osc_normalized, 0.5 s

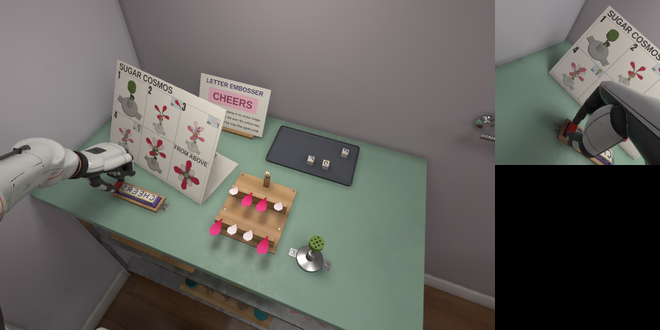R 513 361 927, 0 0 -100, 100 2 0, 8, tips 22 45 176, 22 85 178, 10 63 90, -15 61 80, -31 60 72. Base. Camera 194 -188 1634, 58 23 -78, 37 -93 0

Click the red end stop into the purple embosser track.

[-0.001, 0.002, -0.094, 0.000, 0.000, 0.000, 1.00, 0.004, 0.004, -0.008, 0.006, -0.001, -0.007, 0.000, 0.001, -0.008, 0.000, 0.000, 0.000, 0.000, 0.000, 0.000, 0.000, 0.000, 0.000]
